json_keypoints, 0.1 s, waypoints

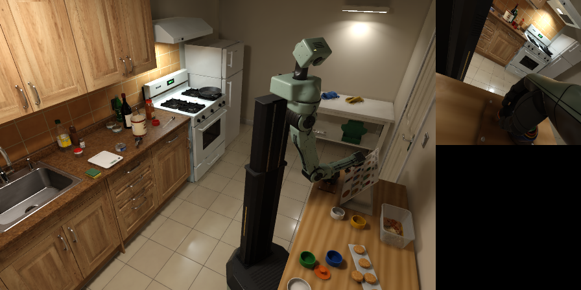R 43 452 949, 0 1 -100, -98 -22 0, 23, tips 19 33 149, 31 75 151, 8 76 151, -14 48 79. Base. Camera 883 -957 2085, -73 44 -52, 51 86 1
{"arm": {"points": [43.3, 451.2, 1068.7, 64.0, 456.9, 948.7, 21.6, 447.5, 948.8], "thumb": [19.4, 33.2, 148.9], "index": [31.3, 75.2, 150.7], "middle": [7.8, 76.2, 150.9], "ring": [-13.5, 48.1, 79.4]}, "base": [0.0, 0.0, 0.000]}

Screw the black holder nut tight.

{"arm": {"points": [43.0, 450.1, 1068.5, 56.9, 453.4, 948.6, 29.2, 447.3, 948.5], "thumb": [19.4, 38.2, 147.9], "index": [31.0, 71.9, 150.3], "middle": [7.8, 73.2, 148.9], "ring": [-13.5, 48.0, 79.8]}, "base": [0.8, 0.0, -0.001]}
